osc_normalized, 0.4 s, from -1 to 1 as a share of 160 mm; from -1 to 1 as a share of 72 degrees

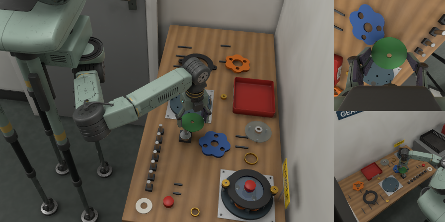R 635 -108 109, 0 -1 -100, -89 -46 0, 88. Base. Camera 666 -957 1140, -10 65 -76, 99 15 0

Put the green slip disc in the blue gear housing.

[-0.067, 0.604, -0.001, 0.001, 0.001, 0.020, -0.28, 0.000, 0.000, 0.000]
